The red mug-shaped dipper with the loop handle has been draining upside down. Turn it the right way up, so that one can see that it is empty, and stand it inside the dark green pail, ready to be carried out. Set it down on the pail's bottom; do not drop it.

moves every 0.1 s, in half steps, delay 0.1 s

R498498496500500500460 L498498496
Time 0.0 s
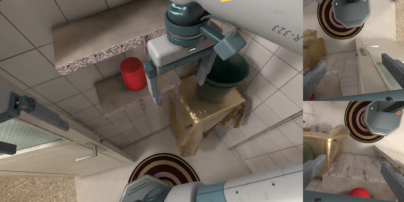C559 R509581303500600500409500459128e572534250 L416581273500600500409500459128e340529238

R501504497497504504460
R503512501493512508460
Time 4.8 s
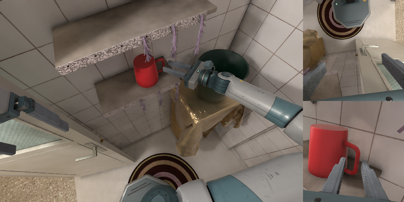C559 R503623371420515558558500581036e597591259 L417581272500600500409500459128e340529238

R461506533500504500500
R465504524
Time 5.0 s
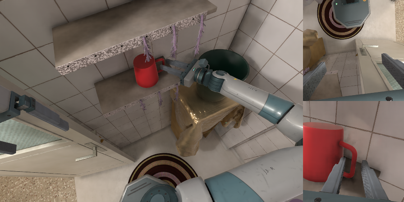C559 R500624375421515559560500580036e596593263 L416581273500600500409500459128e340529238

R478500514
R488498504
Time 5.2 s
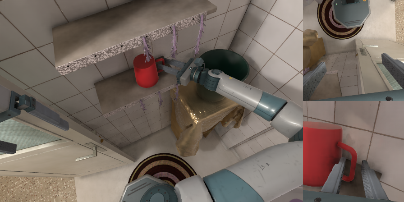C559 R497625378421515560560500580036e595595266 L416581273500600500409500459128e340529238

hold
hold
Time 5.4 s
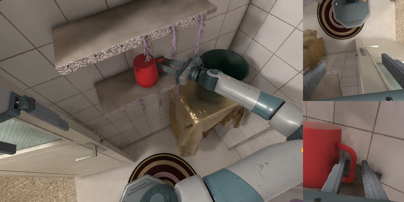C559 R497625378421515560561500580036e595596267 L416581273500600500409500459128e340529238

hold
hold
R498498496500500500494
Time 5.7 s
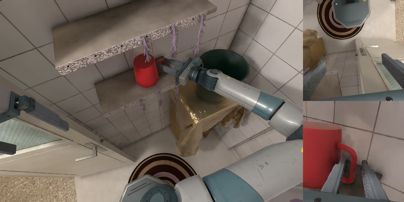C559 R496625378421515560561500580036e595596268 L416581273500600500409500459128e340529238

hold
R498498496500500500494
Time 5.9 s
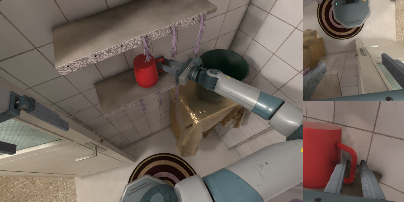C559 R496625378421515560561500580030e595596268 L416581273500600500409500459128e340529238

hold
R498498496500500500494
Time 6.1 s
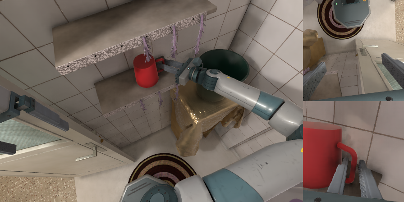C559 R496625378421515560561500580024e595596268 L416581273500600500409500459128e340529238

hold
R498496496502500499494
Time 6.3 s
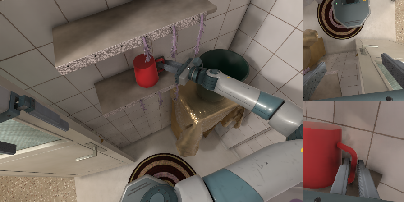C559 R496625378421515560561500580018e595596268 L416581273500600500409500459128e340529238

hold
R500496496500500500496
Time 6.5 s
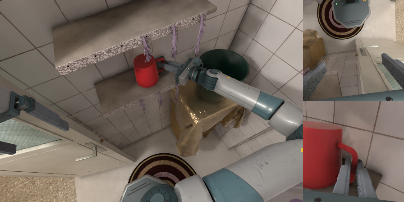C559 R496625378421515560561500580013e595596268 L416581273500600500409500459128e340529238

hold
R499488494501498502500 L503500496502498499500
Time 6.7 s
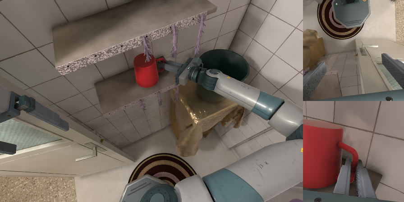C559 R496625378421515560561500580011e595596268 L416581273500600500409500459128e340529238

R501472488502496504500 L511500499503494496500
R502462468497490508497 L522502504505490493500
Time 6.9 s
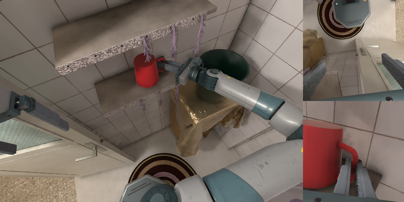C559 R496624378421515559560500580011e595596268 L417581273500600500409500459128e340529238

R504466437486482516497 L536502509508484489500
R502480402471472526497 L548502511512478485500
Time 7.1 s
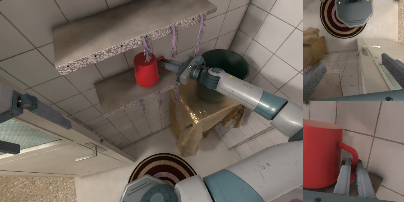C559 R497621376419513557558502582011e595595266 L419581274502600501410503456128e340529238

R500498372456464536497e505456461 L561502514515472481500e518486495
R495508359441460539497 L570504518516470478500e521482492
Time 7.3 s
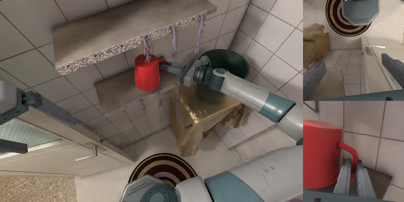C559 R497620367414512549550514585011e596592263 L423582275506600505414508450128e341528238

R490510357431460535497 L574506521518468477500
R482504368422458528497 L574506523517466476500
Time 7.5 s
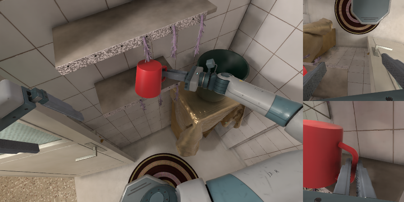C559 R497621356408509537538534586011e596588260 L429582277511599511419516443128e343526237

R476500378419458521497 L573502524516466474500
R470496385416458516497 L562498520510466472500
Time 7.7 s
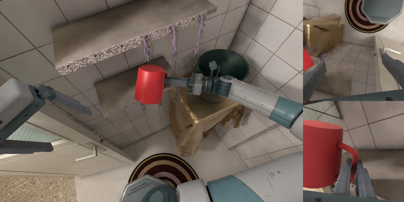C559 R496621345403509524525555580011e596583258 L436583279516597517427524436128e345525237

R470492389414458512497 L548494514502468472500
R474488392413458511497 L531488509493470470500
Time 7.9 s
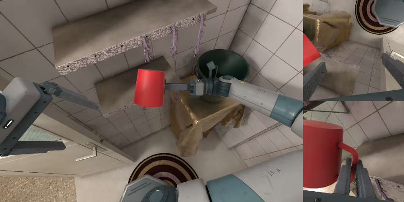C559 R494621336401509510513574566011e595580259 L441583282522595522436531430128e346524236

R479484396412458509497 L517486503485474467500
R484482403413460506497 L514484506483476466500e466522508
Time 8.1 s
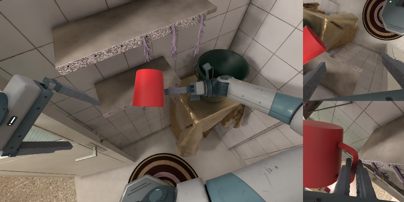C559 R492620327400507497504588547011e594578261 L444582283528593522445534424128e346524236

R490478411415458501504 L521486514485476465500
R497474419416458498500 L533490526488476463500
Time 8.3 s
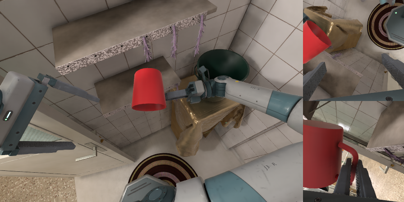C559 R491619319401503484499597523011e593577263 L445581283536591520454535419128e343526236

R504470424416458494500 L547494534493474463500
R507466431417456491500e489506535 L555498542495472464500
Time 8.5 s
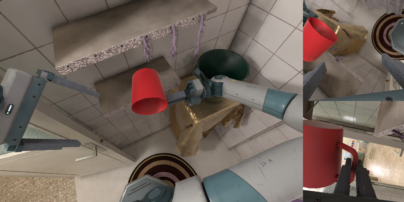C559 R491617313404499472499600499011e592577265 L448580286544588519464537415128e341527237

R513460437418456488500 L558500542497472463500
R517458444418454485500 L558498542497472463500
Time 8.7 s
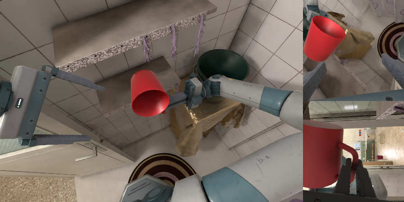C559 R492614307408494461504597475011e591577268 L452580290550583522475539411128e341528239

R518456448419454483500 L555496542500474464500e513500509
R520454452422454484500 L551496539499476467500e518494504
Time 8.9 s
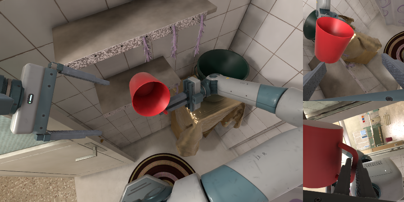C559 R493611303413488452513588454011e590577271 L457580294557578526486540409128e341529240

R521456453427456484500 L547496534499478471500e521490503
R518460461436462485500 L537496528499480476500
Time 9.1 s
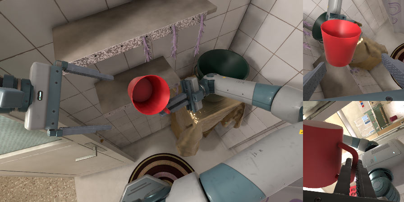C559 R495607299419480444525574438011e589578273 L462580298562573530496541409128e343529240

R515468468449470488500 L529498521499484480500
R510478479467480492500 L517498511500490487500
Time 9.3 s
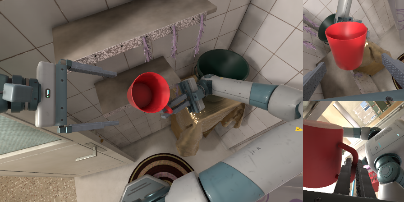C559 R497604297425473440536560429011e588578275 L465580301565568533504540409128e345528240

R504486487
R501492493493496499500
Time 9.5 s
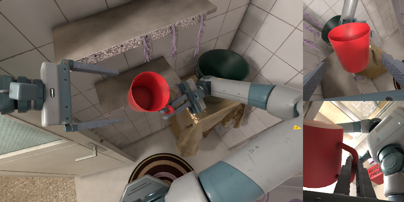C559 R498603295427469439541552425011e587578276 L467580302567566535508540409128e346527240

R497496495 L499498498
hold
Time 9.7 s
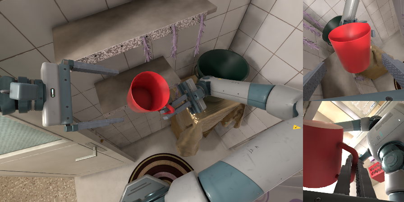C559 R498602295428469438542551425011e587578276 L467580302567566535509540409128e346527240

hold
hold
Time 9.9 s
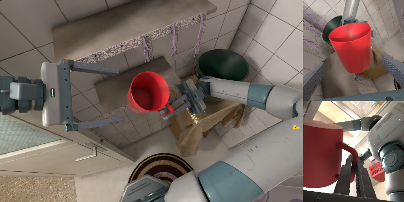C559 R498602295428468439542551425011e587578276 L467580302567566535509540409128e346527240

hold
L497498495
L496496493
hold
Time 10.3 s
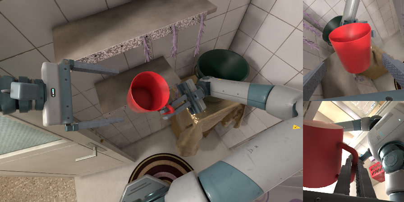C559 R498602295428468439542551425011e587578276 L467580302567566535509540409128e346527240

hold
L499498494
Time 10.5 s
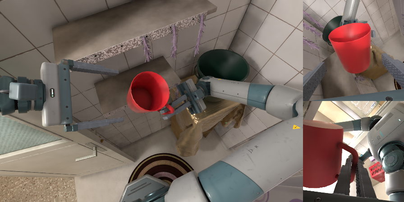C559 R498602295428468439542551425011e587578276 L467580302567566535509540409128e346527240

hold
hold
L507508501499500498500
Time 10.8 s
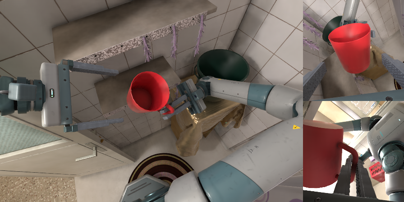C559 R498602295428468439542551425011e587578276 L467580302567566535509540409128e346527239

L519520506497500499500
L535538516493500499500
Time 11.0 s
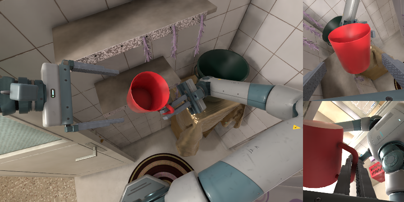C559 R498602295428468439542551425011e587578276 L467581302567565535509540409128e346527240

L550550524491500500500
R501498497 L561560527
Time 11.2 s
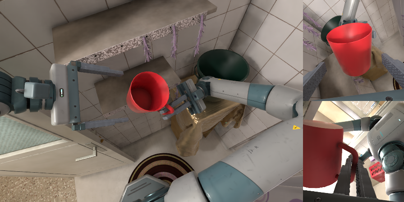C559 R498602295428468439542551425011e587578276 L470584304567566534509538408128e348527242

L561560527496500500500
L553552520
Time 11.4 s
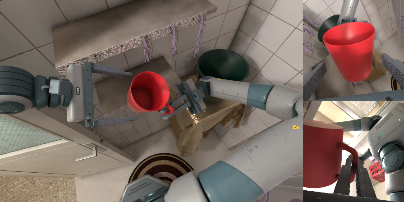C559 R498602295428468439542551425011e587578276 L476589307567567532509535407128e353529247

L544542516
L534534510
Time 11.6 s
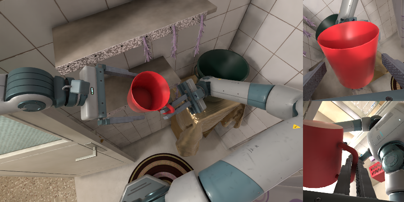C559 R498602295428468439542551425011e587578276 L480594309567567531509535407128e358530251

L527528509
L518518504
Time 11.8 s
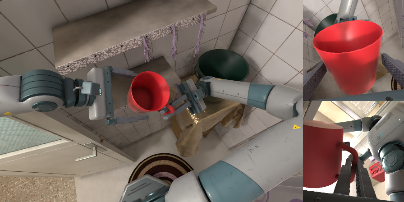C559 R498602295428468439542551425011e587578276 L483597310567567531509535407128e362531253

L508508503
hold
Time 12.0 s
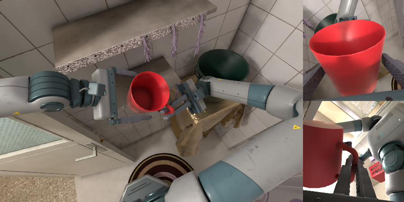C559 R498602295428468439542551425011e587578276 L485598311567567531509535407128e365531254

hold
hold
L500498496500500500497
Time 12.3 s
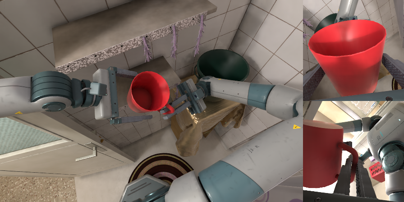C559 R498602295428468439542551425011e587578276 L485599311567567532509535407128e365532254

L501500497
L504502498500500500497
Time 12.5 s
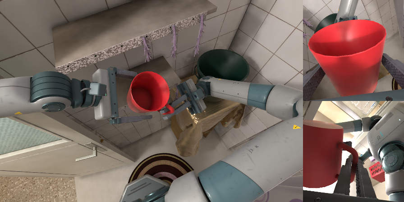C559 R498602295428468439542551425011e587578276 L485599311567567532509535407125e365531254

L504502498
L504502498500500500497
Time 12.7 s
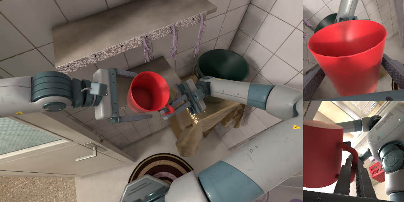C559 R498602295428468439542551425011e587578276 L485599311567567531509535407122e365532254

L501502497
L500500496500500500497
